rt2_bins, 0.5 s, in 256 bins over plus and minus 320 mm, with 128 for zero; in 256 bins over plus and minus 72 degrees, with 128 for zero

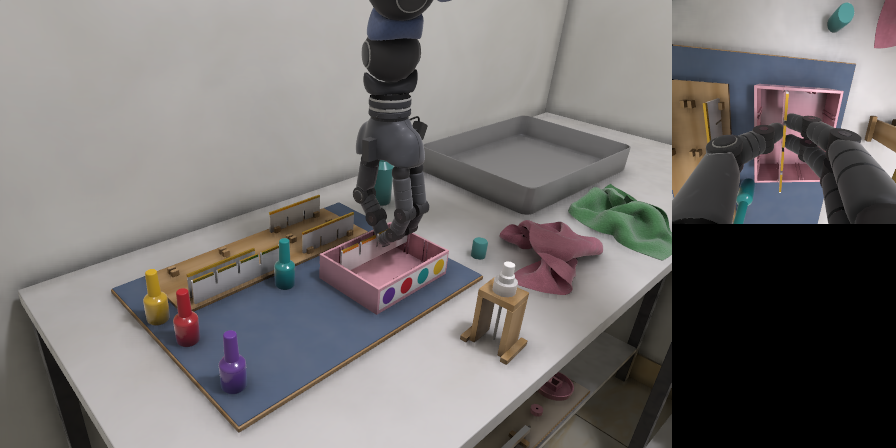R 728 -15 77, -7 -2 -100, -92 -38 7, 0, tips 0 -11 177, 15 10 178, -15 10 178. Camera 65 333 486, 82 -32 -48, -35 -93 3

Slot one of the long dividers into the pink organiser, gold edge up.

0 128 128 123 128 128 128 255 128 128 128 128 128 128 128 128 128
